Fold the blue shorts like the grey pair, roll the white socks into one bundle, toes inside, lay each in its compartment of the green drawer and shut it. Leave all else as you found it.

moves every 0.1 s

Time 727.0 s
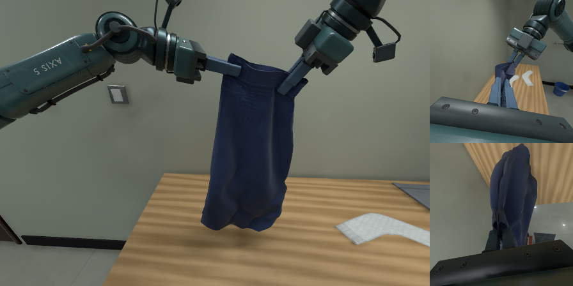C526 R536516344460579546474539411006e601501265 L509506341594522524519524405006e399526294 E503526

R518491496498497492500 L512499500503507501500
R517492496497497492500 L512499499503506501500
R516492496497498492500 L511499499503506501500
R515492497498498493500 L510499500503506501500
R514492497498498494500 L510500500503506501500
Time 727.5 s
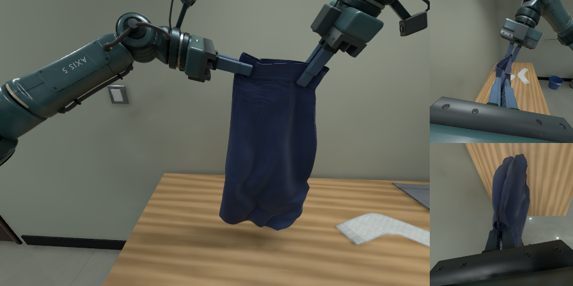C526 R546512342471587540485537408006e599498264 L516506341596523513506530405006e407528299 E503526

R514493497498498494500 L510500500502506501500
R513493497498498494500 L508499500502505501500
R512494497498498494500 L507499500502504501500
R511494497499498495500 L506499499502504501500
R510494497499498496500 L505500500502503501500
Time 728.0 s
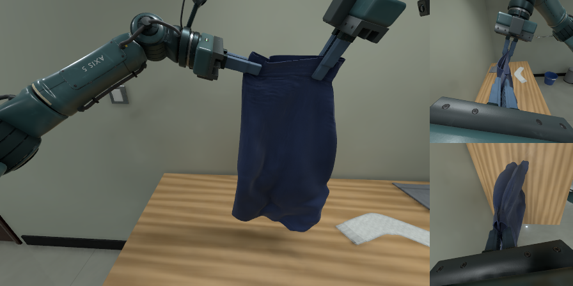C526 R552509340478591536492535407006e596496264 L520505341597524506497533406006e413529302 E503526

R509495498499499497500 L505500500501503500500
R507496499499500497500 L503500501501502501500
R505498499 L500500501501501501500
hold
hold
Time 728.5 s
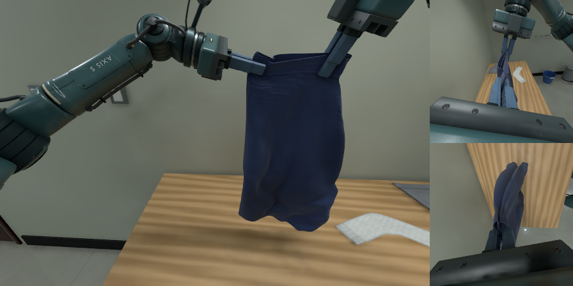C526 R554508340481592534494534406006e595495264 L522505341597524503495535406006e416530303 E503526

hold
hold
hold
hold
hold
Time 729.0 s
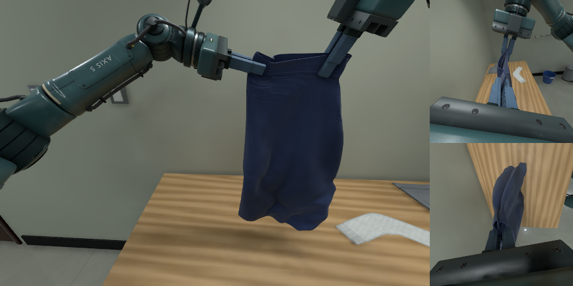C526 R554508340481592534494534406006e595495264 L522505341597524503495535406006e416530303 E503526

hold
hold
hold
hold
hold
